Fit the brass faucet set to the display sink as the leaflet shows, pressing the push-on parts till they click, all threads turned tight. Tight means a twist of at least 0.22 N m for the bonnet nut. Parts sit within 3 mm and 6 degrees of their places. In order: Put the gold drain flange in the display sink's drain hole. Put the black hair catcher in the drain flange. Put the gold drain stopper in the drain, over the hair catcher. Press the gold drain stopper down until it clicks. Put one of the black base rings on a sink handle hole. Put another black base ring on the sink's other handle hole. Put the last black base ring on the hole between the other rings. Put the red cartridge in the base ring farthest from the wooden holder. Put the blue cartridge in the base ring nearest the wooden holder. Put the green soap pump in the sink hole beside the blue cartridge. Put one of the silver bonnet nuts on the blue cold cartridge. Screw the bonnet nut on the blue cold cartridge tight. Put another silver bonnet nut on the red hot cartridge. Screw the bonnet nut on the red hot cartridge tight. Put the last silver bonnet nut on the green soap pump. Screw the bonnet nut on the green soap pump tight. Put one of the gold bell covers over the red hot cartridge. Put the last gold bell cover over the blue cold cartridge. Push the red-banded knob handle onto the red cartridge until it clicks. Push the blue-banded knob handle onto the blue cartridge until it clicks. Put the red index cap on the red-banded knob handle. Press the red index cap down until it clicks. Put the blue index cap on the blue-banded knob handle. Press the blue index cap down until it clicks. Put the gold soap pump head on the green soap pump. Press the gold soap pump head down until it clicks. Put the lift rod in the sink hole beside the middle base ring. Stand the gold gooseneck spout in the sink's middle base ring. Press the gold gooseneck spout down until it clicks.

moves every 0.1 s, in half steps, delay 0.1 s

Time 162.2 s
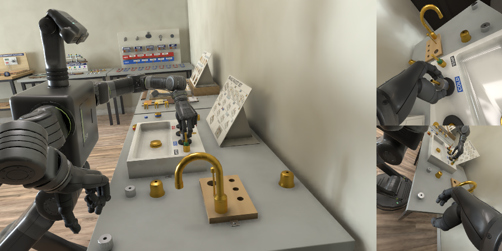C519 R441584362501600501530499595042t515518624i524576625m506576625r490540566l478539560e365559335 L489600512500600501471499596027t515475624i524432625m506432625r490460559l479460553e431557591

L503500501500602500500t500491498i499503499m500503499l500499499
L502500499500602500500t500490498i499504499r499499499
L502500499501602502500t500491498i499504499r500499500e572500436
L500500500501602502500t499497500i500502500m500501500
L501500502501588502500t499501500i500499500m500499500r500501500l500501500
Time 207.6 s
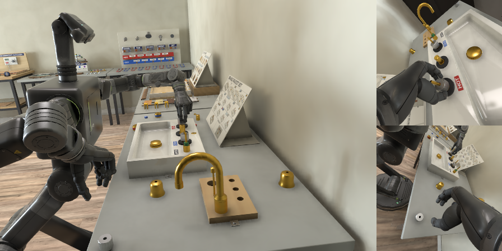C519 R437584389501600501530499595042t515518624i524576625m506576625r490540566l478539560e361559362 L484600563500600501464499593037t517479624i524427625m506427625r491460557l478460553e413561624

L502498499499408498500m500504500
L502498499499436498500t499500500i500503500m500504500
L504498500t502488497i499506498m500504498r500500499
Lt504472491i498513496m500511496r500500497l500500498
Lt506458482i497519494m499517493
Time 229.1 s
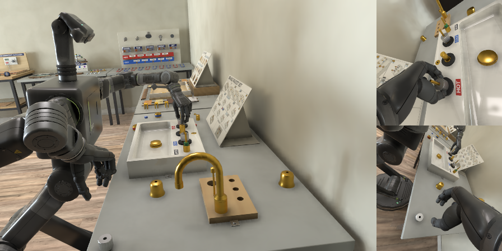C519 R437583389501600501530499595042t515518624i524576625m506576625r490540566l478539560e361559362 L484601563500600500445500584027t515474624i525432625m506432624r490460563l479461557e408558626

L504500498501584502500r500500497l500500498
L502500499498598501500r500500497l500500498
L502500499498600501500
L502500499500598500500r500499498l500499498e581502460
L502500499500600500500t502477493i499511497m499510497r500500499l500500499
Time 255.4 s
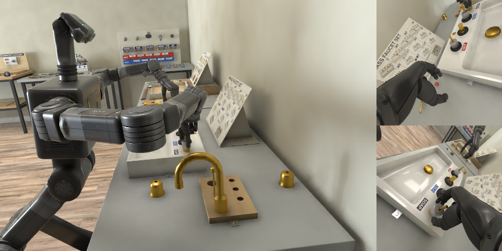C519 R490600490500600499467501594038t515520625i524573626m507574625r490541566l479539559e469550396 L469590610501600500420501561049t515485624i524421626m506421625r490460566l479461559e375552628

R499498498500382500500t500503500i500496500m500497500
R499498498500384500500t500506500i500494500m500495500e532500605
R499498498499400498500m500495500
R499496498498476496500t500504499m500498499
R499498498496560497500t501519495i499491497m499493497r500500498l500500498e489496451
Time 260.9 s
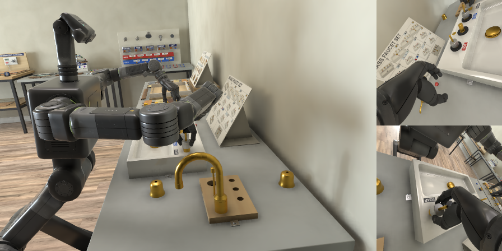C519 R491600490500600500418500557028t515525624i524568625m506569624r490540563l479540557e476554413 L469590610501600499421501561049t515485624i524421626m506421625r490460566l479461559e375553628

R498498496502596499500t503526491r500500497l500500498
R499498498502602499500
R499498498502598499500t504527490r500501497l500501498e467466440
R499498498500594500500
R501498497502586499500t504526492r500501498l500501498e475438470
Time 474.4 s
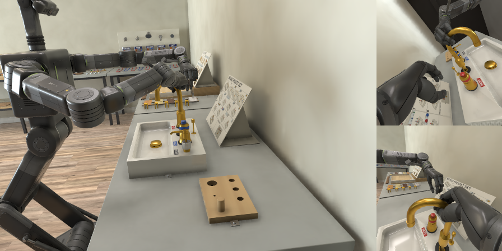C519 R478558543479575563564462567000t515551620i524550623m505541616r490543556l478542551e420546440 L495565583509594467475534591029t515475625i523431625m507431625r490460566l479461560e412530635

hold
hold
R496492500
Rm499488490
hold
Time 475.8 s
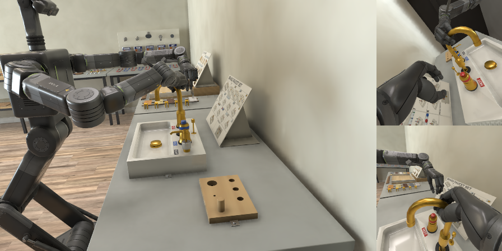C519 R477558543478575563563462568000t515551620i524550623m505541616r490543556l478542551e420547441 L495565583509594467475534591029t515475625i523431625m507431625r490460566l479461560e412530635

R495498491497470499500
R495498491497468499500
R495496491499466498500
R495498491499468498500
R495498491499470498500
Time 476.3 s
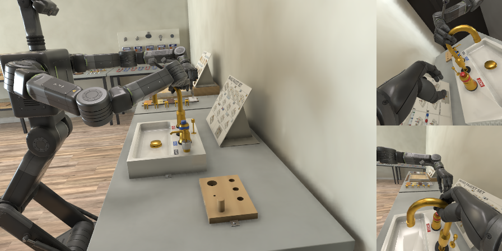C519 R476559540463576554543462582000t515551620i524550623m505541616r490543556l478542551e424548449 L495565583509594467475534591029t515475625i523431625m507431625r490460566l479461560e412530635

R496498493497474499500
R497496495497478499500
R497494495499486498500
R496496497500492500500
R496496497500496500500
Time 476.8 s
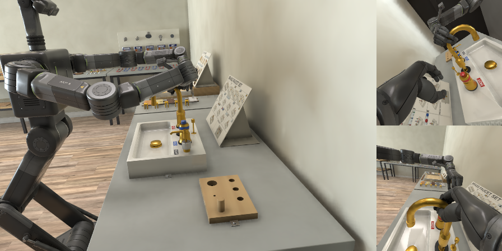C519 R476559538454576545524462589000t515551620i524550623m505541616r490543556l478542551e428546458 L495565583509594467475534591029t515475625i523431625m507431625r490460566l479461560e412530635

hold
hold
hold
hold
hold
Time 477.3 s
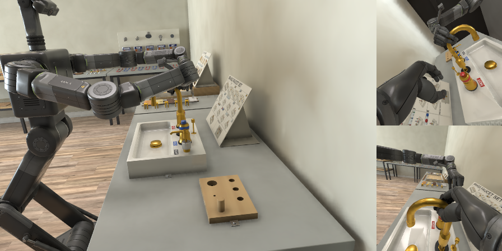C519 R475560538453576544522462590000t515551620i524550623m505541616r490543556l478542551e428546459 L495565583509594467475534591029t515475625i523431625m507431625r490460566l479461560e412530635

hold
R498494496
R500496496
R499498494
R498498496
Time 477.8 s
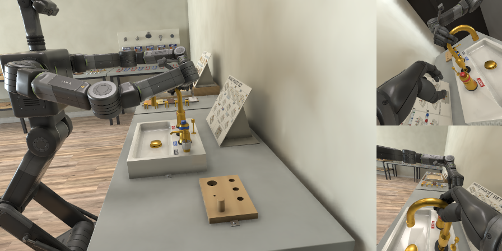C519 R476560538453576544522462590000t515551620i524550623m505541616r490543556l478542551e428546459 L495565583509594467475534591029t515475625i523431625m507431625r490460566l479461560e412530635

R496500497
R497500499
R497502499
R497502499
R497502499
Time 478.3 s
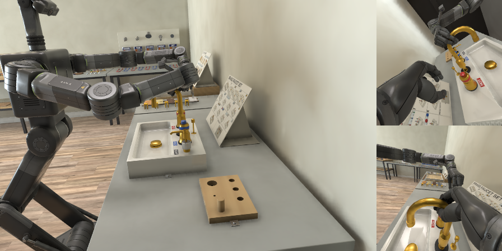C519 R476561538453576544522462590000t515551620i524550623m505541616r490543556l478542551e428547459 L495565583509594467475534591029t515475625i523431625m507431625r490460566l479461560e412530635

R496504502e502496504
R496506502497500499500e502496504
R496506502e503498505
R496504502497498499500e501498506
R496506500
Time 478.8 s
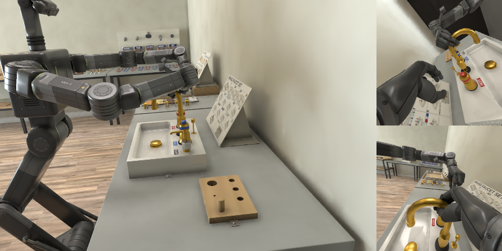C519 R476564538453577543522463590000t515551620i524550623m505541616r490543556l478542551e428547459 L495565583509594467475534591029t515475625i523431625m507431625r490460566l479461560e412530635

R497506499499500498500
R497506499
R497506499
R497506499
R497506499
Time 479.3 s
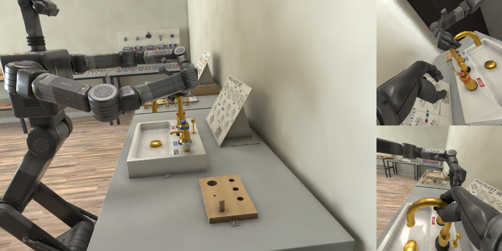C519 R475567538453578542521463591000t515551620i524550623m505541616r490543556l478542551e428548459 L495565583509594467475534591029t515475625i523431625m507431625r490460566l479461560e412530635

R497504499
R499504498
R499504498
R496504497
R496504497
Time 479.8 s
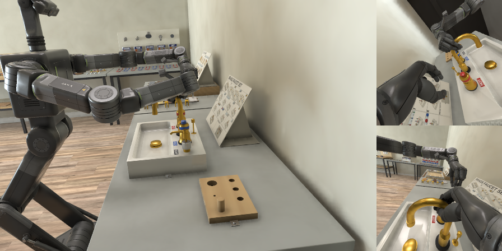C519 R476570538453578542521463591000t515551620i524550623m505541616r490543556l478542551e428549460 L495565583509594467475534591029t515475625i523431625m507431625r490460566l479461560e412530635

R497502499
hold
R497494499
hold
hold
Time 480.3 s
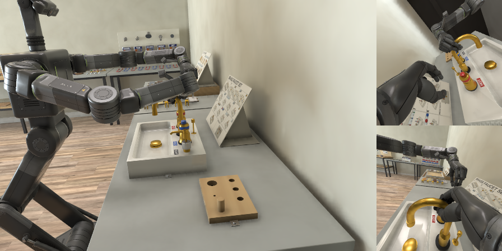C519 R475570538454578542521463591000t515551620i524550623m505541616r490543556l478542551e428550460 L495565583509594467475534591029t515475625i523431625m507431625r490460566l479461560e412530635

hold
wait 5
R497498499t505519490i496486493m500493496
Rt500499500i500499500m500499500
Ri501500500m500501500
Rt500498500i501499499m500501500
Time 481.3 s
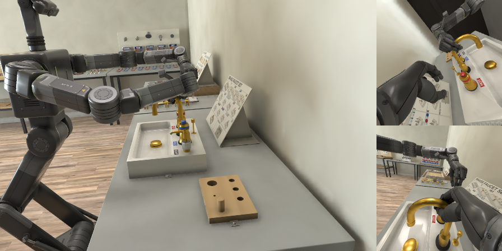C519 R475570538453578543521463590000t515550620i524553624m505541617r490543556l478542551e428550460 L495565583509594467475534591029t515475625i523431625m507431625r490460566l479461560e412530635

Rt500498500i500500499m500502500
Rt499497500i499501499m500503500
Rt499485503i501508500m501516504r500500503l500499501
Rt499472504i500514501m501529507r500499504l501498505
Rt498461504i499518501m502532508r500496505l500499504
Rt499478503i498512501m501519505r500498505l500499503
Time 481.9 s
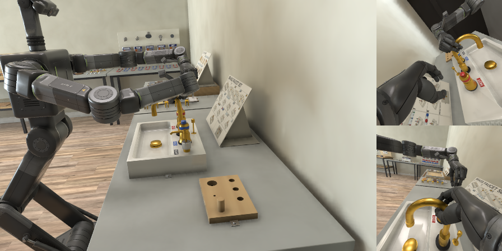C519 R475570538453578542522463591004t516539622i526561624m506555620r490543558l478540553e428550460 L495565583509594467475534591029t515475625i523431625m507431625r490460566l479461560e412530635

Rt500493501r500500504l500500502
Rr500501504
R499496498i500501500r500500502l501500502
R503490496r500500502
R506482494r500499501l500500502
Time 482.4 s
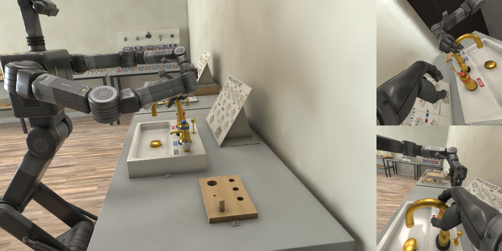C519 R476570538453578542521464591040t515519624i524573625m507574625r490541565l478540557e428550460 L495565583509594467475534591029t515475625i523431625m507431625r490460566l479461560e412530635

R511474494l500500502
R513468491
R517466489
R517466486
R515468485
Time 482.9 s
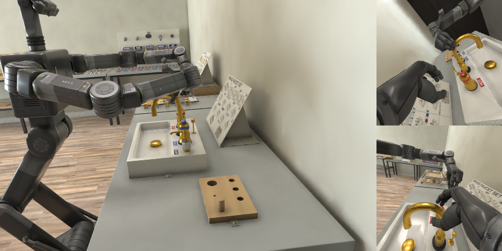C519 R479564536453578542521464591040t515519624i524574625m507574625r490540566l478540559e429546462 L495565583509594467475534591029t515475625i523431625m507431625r490460566l479461560e412530635

R507474487495498496500
R494480497489494488500
R483480502484492479500
R478480505481490474500
R476482506478490471500
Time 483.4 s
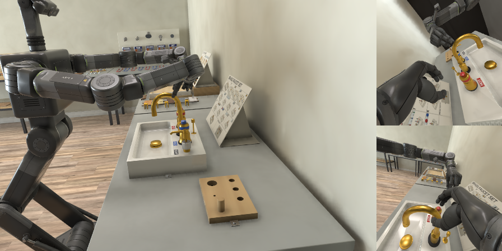C519 R480558534458584535516468594040t515519624i524574625m507574625r490540566l478540559e431540463 L495565583509594467475534591029t515475625i523431625m507431625r490460566l479461560e412530635

R474482507477488470500
R473484505478488469500e499470485
R471488505478488469500e497468481
R472490506481490469500
R473492505483490473500
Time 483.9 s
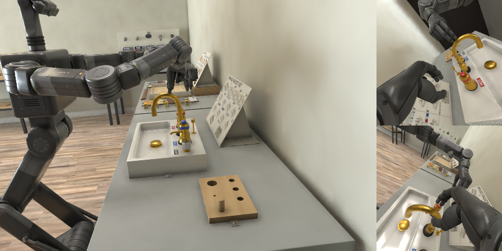C519 R475555535481597514499486599040t515519624i524574625m507574625r490540566l478540559e430533458 L495565583509594467475534591029t515475625i523431625m507431625r490460566l479461560e412530635

R479494503486492478500
R483498502490494482500
R489500501494496489500t500505500i500495500m500495500
R493498499497498495500t500511500i500490500m500490500
Rt500511500i500489500m500489500
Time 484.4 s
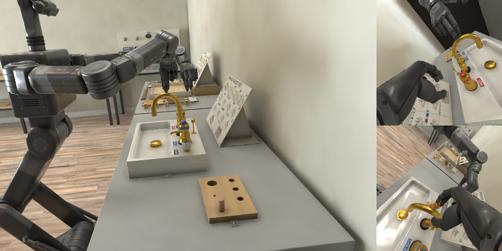C519 R471555536499600502491498600038t515520624i524573625m507573625r490540566l478540559e429529455 L495565583509594467475534591029t515475625i523431625m507431625r490460566l479461560e412530635

Rt500511500i500489500m500489500
Rt500505500i500495500m500496500
Rt501513496i499494498m499494498r500500499l501500499
Rt499500500i500498500m500498500r500500501l501499500
Rt500502501i500497501m500497501
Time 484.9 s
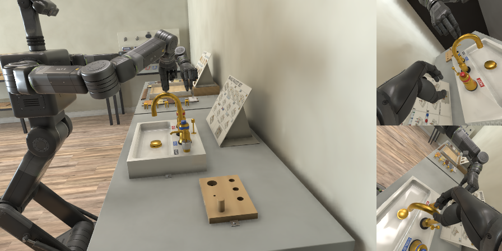C519 R471555536499600501491499600011t515534624i524560625m506560625r490540566l478540559e429529455 L495565583509594467475534591029t515475625i523431625m507431625r490460566l479461560e412530635

Rr500500501
Rt501504499i500497499m500497499
Rt503527488i497486494m499486493r500500498l500501498
Rt499500500i500501500m500499500r500501500l500501500
Rt499494502i501503501m500503502l500500501
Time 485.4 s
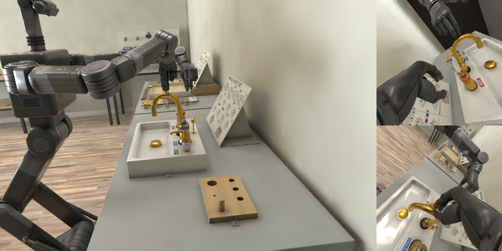C519 R471555536499600501491499600000t516542622i523553624m506554623r490540566l479539559e429529455 L495565583509594467475534591029t515475625i523431625m507431625r490460566l479461560e412530635

Rr500500501
hold
hold
R497504499
R496508500
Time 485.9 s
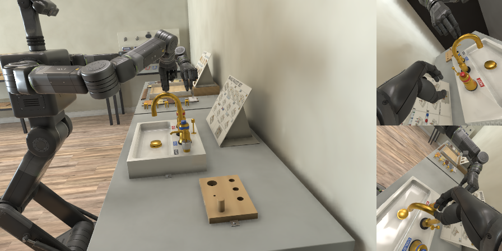C519 R471555536499600501491499600005t515537624i524556625m506557625r490540566l479539560e429529455 L495565583509594467475534591029t515475625i523431625m507431625r490460566l479461560e412530635

R496510500
R497510499499500498500
R497512499
R497512499
R496516497
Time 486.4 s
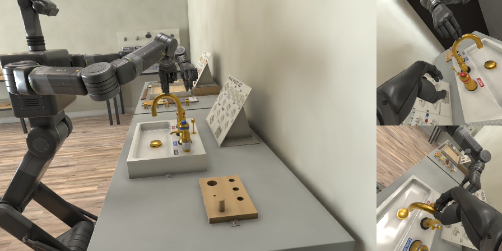C519 R471557536500600501491499600005t515537624i524556625m506557626r490540566l479539560e429530455 L495565583509594467475534591029t515475625i523431625m507431625r490460566l479461560e412530635

R498522496
R498526496i500501501
R498530496t501501501
R498534496t502506499i499498500m500495498r500500499l500500499
R498538496i499496499r500500498l500500498
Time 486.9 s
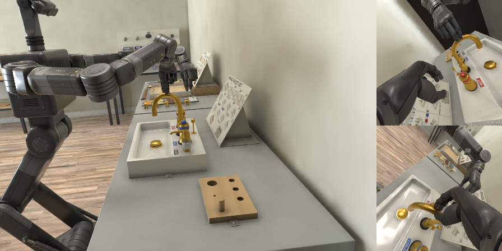C519 R471558536501600502491498600007t512536624i524558626m506559626r490540566l479539560e429531454 L494565583509594467475534591029t515475625i523431625m507431625r490460566l479461560e412530635

Rt503507498i499496498r500500497
Rl500500498
Rr500501498l500501498
Rr500501498
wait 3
Rr500500501
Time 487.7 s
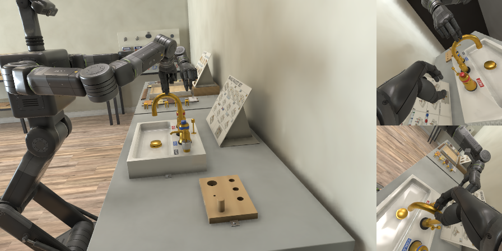C519 R471558536502600502491498600007t512536623i524558625m507559626r490541563l478540556e429532454 L494565583509594467475534591029t515475625i523431625m507431625r490460566l479461560e412530635

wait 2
R497518499499498503500t502503499i500498499m500497499
R497502499500500500500t499500500i500499500m500499500r500500499
R497500499t500499500i500501500m500501500
R497500499t500498500i500502500m500502500
Rt500497500i500503500m500503500
Rt500496500i500503500m500504500
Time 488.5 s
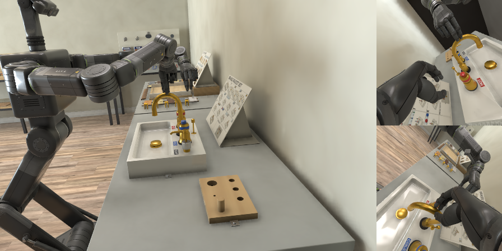C519 R471558536502600502492498600010t512535623i524560625m507560626r490541562l478540556e429532454 L495565583509594467475534591029t515475625i523431625m507431625r490460566l479461560e412530635

Rt501491501i500507500m500508500r500500502l500500501
Rt503490501l500500502
Rt503493501m500504499l501499502
Rt502498500r500500502l500500501
Rl500500501
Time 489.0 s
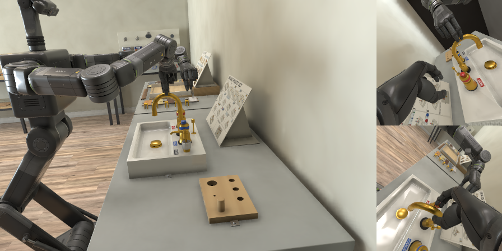C519 R471558536502600502491498600028t515525624i524567625m507568625r490541565l478539558e429532454 L495565583509594467475534591029t515475625i523431625m507431625r490460566l479461560e412530635

R497496499t500501500l500500501
R497480499e501484502
R495464496500504500500t500497500i500504500m500503500
R493456483500516500500t500491500i500510500m500509500
R487456468500526500500t500486500i500515500m500514500
R484458450500534500500t500483500i500517500m500517500
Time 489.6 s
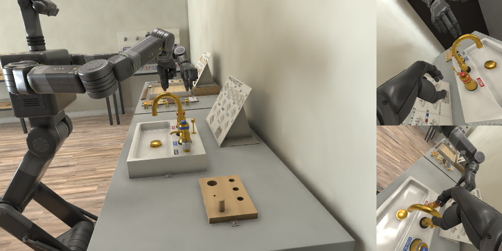C519 R470552534501600502499498600038t515520624i524574625m507573625r490541565l478539559e428528452 L495565584509594467475534591029t515475625i523431625m507431625r490460566l479461560e412530635

R481464440500536500500t500487500i500513500m500513500r500500501
R478470435498536501500t500492500
R478472435498538501500
R479476432499538503500
R477478433501538502500e454484441 Le503502496
